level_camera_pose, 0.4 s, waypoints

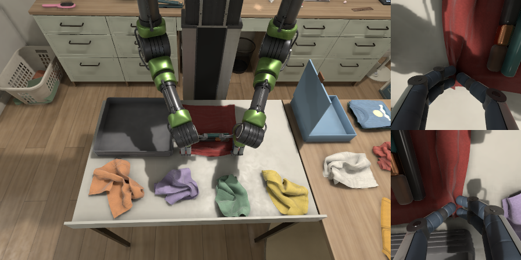R -13 850 461, 0 100 -2, 3 -2 -100, 0, tips 0 -8 145, 12 9 147, -12 8 147. L 200 851 466, 0 100 -2, -3 2 100, 1, tips 0 10 145, 12 -9 146, -12 -9 146. Base. Camera 868, 3 83 55, 100 -3 0
R497713365500600498503498400000t500500500i500500500m500500500 L550713367500600498497502600001t500500500i500500500m500500500 B500500500

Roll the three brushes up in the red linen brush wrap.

R496713367500600498503498400000t500506500i500492500m500492500 L550714368500600498497502600000t500494500i500506500m500507500
